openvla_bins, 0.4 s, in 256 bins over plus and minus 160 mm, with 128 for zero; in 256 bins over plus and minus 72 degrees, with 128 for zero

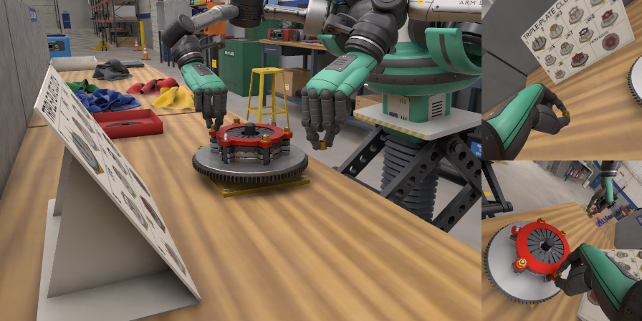R -61 -82 927, 1 94 33, 63 25 -74, 1, tips 14 35 124, 16 58 125, 6 44 67, -10 40 59, -21 40 54. L 130 -32 649, 1 94 34, 85 -19 50, 1, tips 17 -36 124, 17 -58 125, 7 -45 62, -11 -43 56, -22 -42 50. Base. Camera 342, -1 -95 -32

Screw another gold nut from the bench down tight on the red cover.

128 128 127 128 187 148 0 128 128 128 128 128 128 128 128 126 128 128 127 128 129 127 128 128 128 128 128 128 0 128 128 128 128 128 128 128 128 128 128 128 128 128 128 128 128 128 128
